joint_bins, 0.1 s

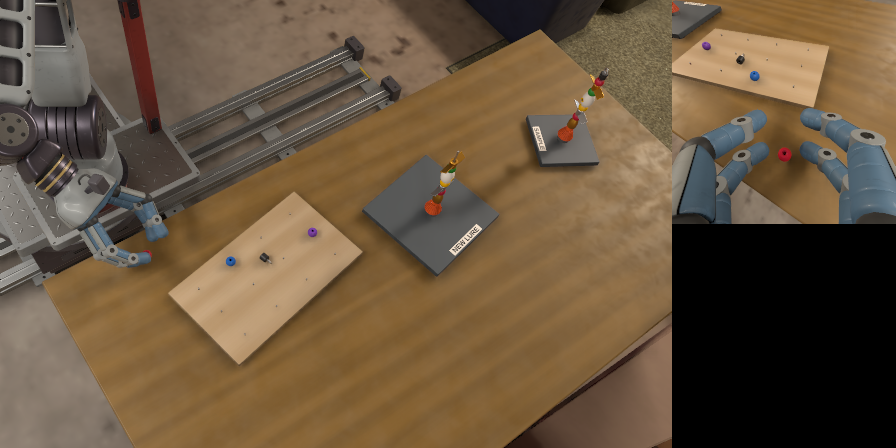R joints 30 -22 135 62 53 -4, 682 -19 45, 70 41 -59, 50 -87 0, 31, tips 18 -24 147, 18 24 147, -18 24 147, -18 -24 147. Torso joints 70. Camera 1207 -160 1011, -35 37 -86, 58 81 11

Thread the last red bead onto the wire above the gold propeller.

128 128 129 129 127 127 60 128 129 128 128 126 128 128 126 128 128 130 128 128
